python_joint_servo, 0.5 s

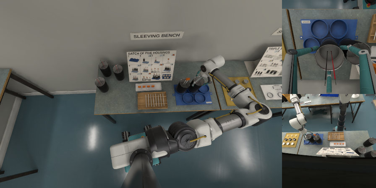R joints 116 94 -129 106 84 -78 -35, 392 -610 155, 0 0 -100, 67 75 0, 83, tips 0 -46 199, 42 25 200, -41 25 200. Torso joints 439. Base. Camera 33 -27 1158, 35 -8 -93, -24 -97 -1
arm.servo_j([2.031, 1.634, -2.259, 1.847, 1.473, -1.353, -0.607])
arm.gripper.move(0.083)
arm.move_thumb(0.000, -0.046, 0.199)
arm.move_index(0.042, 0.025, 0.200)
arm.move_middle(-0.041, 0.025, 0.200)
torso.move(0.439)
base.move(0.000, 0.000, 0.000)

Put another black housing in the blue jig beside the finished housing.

arm.servo_j([1.978, 1.610, -2.295, 1.822, 1.467, -1.258, -0.573])
arm.gripper.move(0.068)
arm.move_thumb(0.000, -0.027, 0.196)
arm.move_index(0.014, 0.009, 0.194)
arm.move_middle(-0.012, 0.011, 0.194)
